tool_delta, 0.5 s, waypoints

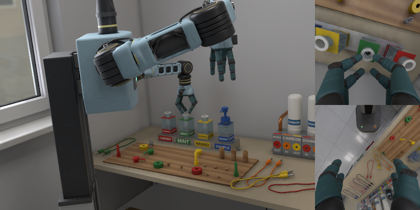R 195 225 1285, 0 100 0, -8 0 100, 112, tips 19 -66 131, 19 66 131, -19 66 131, -19 -66 131. L 107 513 1944, 0 100 0, -93 0 36, 22, tips 19 19 131, 19 -19 131, -19 -14 129, -19 14 129. Base. Camera 1482, -2 24 97, 100 8 0

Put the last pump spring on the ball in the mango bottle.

R500500500500500500500 L558553492500501507507t500503499i500496500m500491502r500509501 B500500500
